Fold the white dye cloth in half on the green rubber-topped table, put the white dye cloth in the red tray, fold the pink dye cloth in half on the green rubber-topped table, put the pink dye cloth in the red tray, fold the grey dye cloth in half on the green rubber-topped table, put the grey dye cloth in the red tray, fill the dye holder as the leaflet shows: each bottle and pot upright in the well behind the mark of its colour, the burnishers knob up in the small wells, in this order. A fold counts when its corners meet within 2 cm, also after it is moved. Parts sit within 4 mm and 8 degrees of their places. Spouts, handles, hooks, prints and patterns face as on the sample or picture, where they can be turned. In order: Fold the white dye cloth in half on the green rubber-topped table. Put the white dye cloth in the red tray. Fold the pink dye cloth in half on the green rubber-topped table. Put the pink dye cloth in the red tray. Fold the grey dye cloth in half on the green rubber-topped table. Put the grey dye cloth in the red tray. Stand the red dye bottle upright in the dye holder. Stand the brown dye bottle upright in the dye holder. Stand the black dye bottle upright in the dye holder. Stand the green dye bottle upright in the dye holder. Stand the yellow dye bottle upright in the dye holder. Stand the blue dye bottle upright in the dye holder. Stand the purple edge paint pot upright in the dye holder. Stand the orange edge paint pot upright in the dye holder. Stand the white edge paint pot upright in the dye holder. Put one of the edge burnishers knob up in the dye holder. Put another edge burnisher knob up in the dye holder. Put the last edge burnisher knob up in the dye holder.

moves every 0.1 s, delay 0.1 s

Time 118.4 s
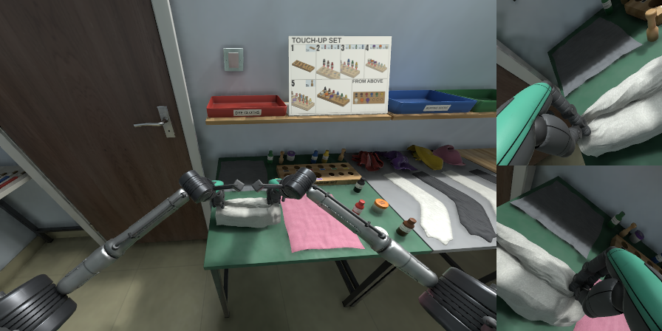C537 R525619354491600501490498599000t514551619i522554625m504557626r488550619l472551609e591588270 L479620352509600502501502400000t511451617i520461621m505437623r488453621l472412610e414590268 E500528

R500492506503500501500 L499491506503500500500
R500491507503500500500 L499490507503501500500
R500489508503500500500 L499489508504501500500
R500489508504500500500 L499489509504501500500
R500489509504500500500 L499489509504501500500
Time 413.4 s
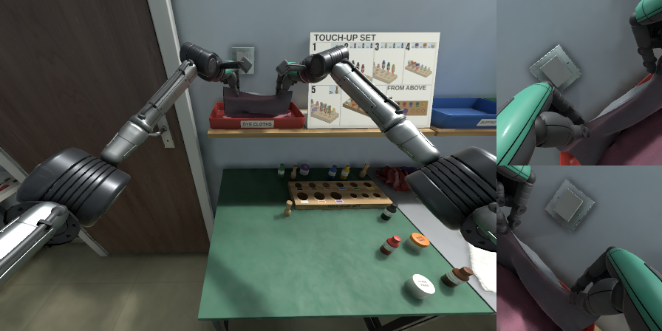C536 R527533406483584552474446580000t515540625i517553626m507545563r490543556l478542551e577541294 L489533406516584552477554419000t515460626i516446626m506455563r490457556l478458551e436543297 E500528

R500499499
hold
L500500499
R500500499 L500499498
R500500498499500499500 L499499496500500501500
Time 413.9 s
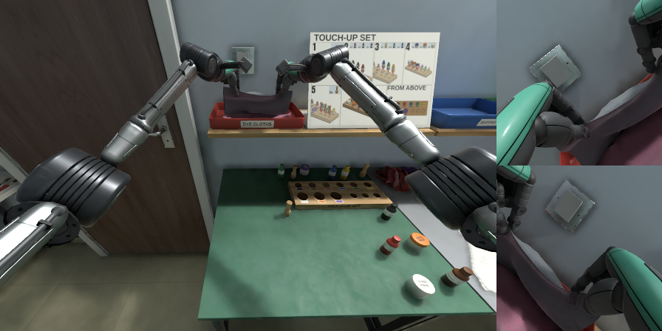C536 R527533406483584552474445580000t515540625i517553626m507545563r490543556l478542551e577541294 L489533406516584552477554419000t515460626i516446626m506455563r490457556l478458551e435543296 E500528

R500500496 L499499495499500501500
R500499495499500500500 L500499494e495498499
R501500495499500500500 L500498493499501500500
R500500495498500499500 L500497493499501501500
R500501494 L500499492498501501500
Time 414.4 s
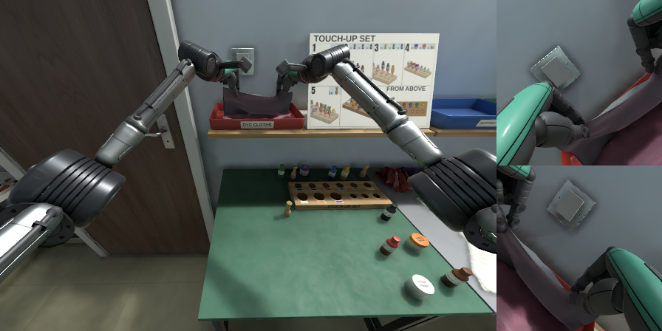C536 R529534404484585550474447581000t515540625i517553626m507545563r490543556l478542551e579542293 L490534403515585551476553419000t515460626i516446626m506455563r490457556l478458551e434544296 E500528

R500500494499499499500 L500498493
R501500495498499500500 L500499493499500500500
R501500496 L499499494498500501500
R501499497499500499500 L499498495
R501500497 L500498496
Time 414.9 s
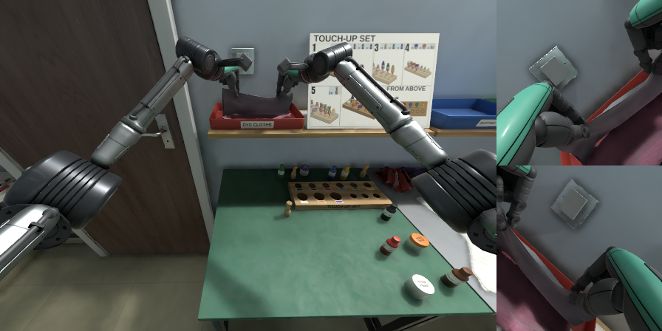C536 R529535401484587548472450582000t515540625i517553626m507545563r490543556l478542551e581542292 L490533399514586548474550417000t515459626i516446626m506455563r490457556l478458551e433544296 E500528

L500499497
hold
hold
hold
R500501498499500500500 L500502499499501500500
R500503497497500499500 L500505498497501501500
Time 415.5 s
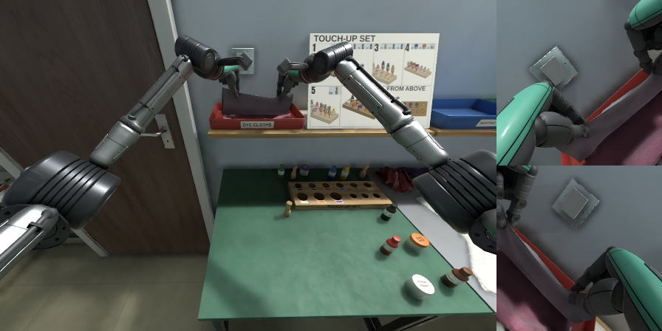C536 R529535401484587547472450582000t515540625i517553626m507545563r490543556l478542551e581542292 L490533399514587548474550417000t515459626i516446626m506455563r490457556l478458551e432545296 E500528

R500504497496499499500 L501507498496500501500
R499505497496499499500 L501507498496500501500
R499506496496499499500 L501508497496501501500
R499507496495499498500 L501509496495501501500
R499509495494499498500 L501511496494501502500
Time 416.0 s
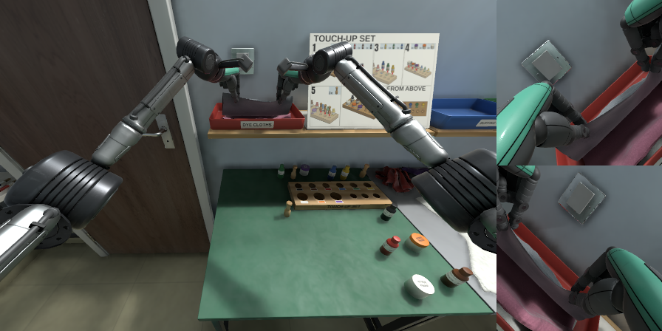C536 R529538399485590541470457585000t515540625i517553626m507545563r490543556l478542551e580542293 L491537397513590542472544414000t515460626i516446626m506455563r490457556l478458551e433545296 E500528

R499509495494499498500 L501511497493501502500
R500510495493499497500 L501511497493501502500
R500509495492499497500 L501510497492501503500
R499509495492499497500 L501508496492502503500
R499507496493499497500 L500506497493501502500
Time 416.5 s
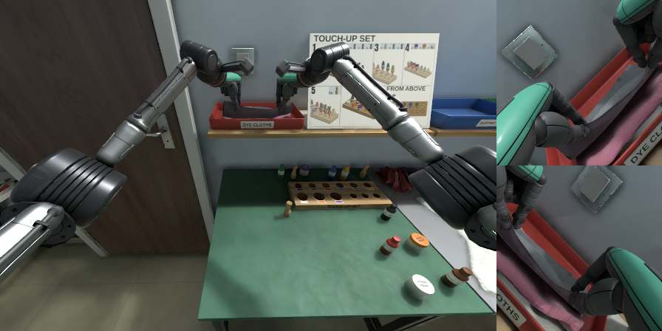C536 R528543396489595529467469589000t515540625i517553626m507545563r490543556l478542551e578540294 L491543395510595529469531410000t515460626i516446626m506455563r490457556l478458551e436543296 E500528

R500505497494499498500 L500505497494500502500
R500503498496499498500 L501503498495500502500
R500502499497500499500 L501502498
R500500499
hold
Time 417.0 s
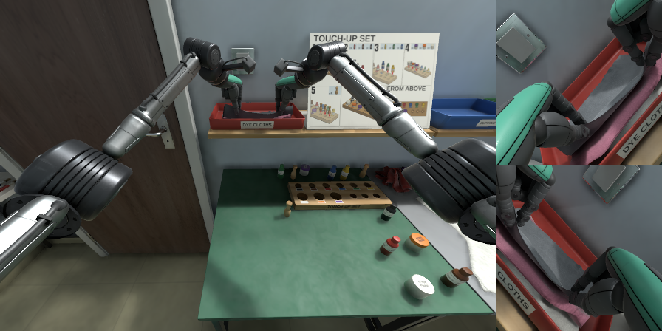C536 R528546395492598521465478591000t515540625i517553626m507545563r490543556l478542551e576539294 L491546394508597521468522408000t515460626i516446626m506455563r490457556l478458551e438541297 E500528

L499499500
hold
Rt502520492i503480491 Lt502477492r499500500
Rt502513495i502487495m500499503r500499502l501499502 Lt501485495i502515495m500501503r499501502l500501501
Rt500505498i500496498m500499506r500499504l501498505 Lt500493497i501507498m500502507r500501503l500501503
R500499501t500494499i498506499m500498509r500498508l501498508 L500500500t500504498i500497499m500501507r500501506l500501505
Rt500498499i499502499m500499508 L500499501t500498498i500502499m500500506r500501505l500501505
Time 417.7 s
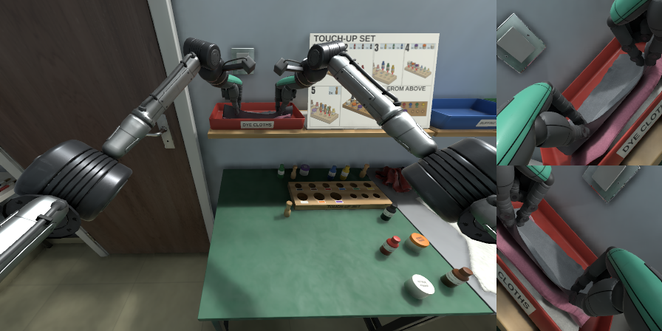C536 R528546395492598521465478591000t515540625i517553626m507544566r490542558l479541553e576539294 L491546394507597521468522408000t515460626i516446626m506456566r490458558l478459552e438541297 E500528

Rt501492499i499507499m500500506r500499505 L500499501499500500500t501503498i500496498m500499506l500501503
Rt500497500i499504500m500500502l500500502 L500499500t500502499i500498499r500500502l500500502
R500500500500500499500t500492500i499508500m500501501r500500502 Lt500508499i499491499r500500502l501500502
Rt500496501i499504501r500500501 Lt500505500i499495500r500500502
R500499500t500493500i499507500 Lt500509501i499491501r500500502
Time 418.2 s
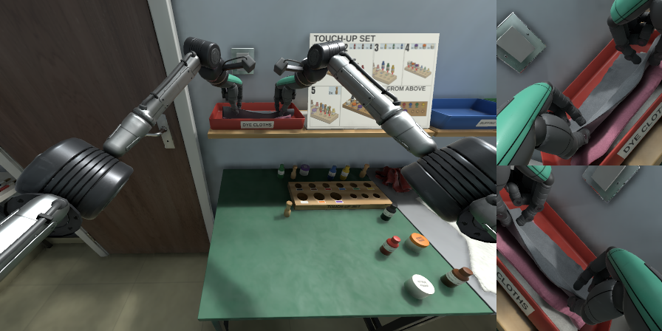C536 R529546395492598520465478591003t515533624i516560625m507543574r490540565l479539560e575538294 L491546394507598520468522408000t515464624i516443624m506456575r490459563l478460557e439540297 E500528

R500499500 L500499500500500501500t500507501i499493501l500500501
Lr500501501l500501501
L500499500r500501501
Li500499500
hold
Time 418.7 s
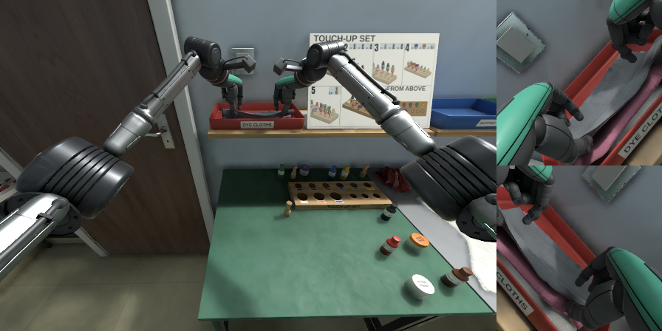C536 R528545395493598520465478591014t515527624i515567625m507544574r490540566l479539560e575538295 L491546394507598520468521408014t515473624i515433625m506456575r490460566l478461559e439540297 E500528

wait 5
L500500499
hold
hold
R500496500 L500495499
R500492499 L501492499
R500489499 L501489499500500499500
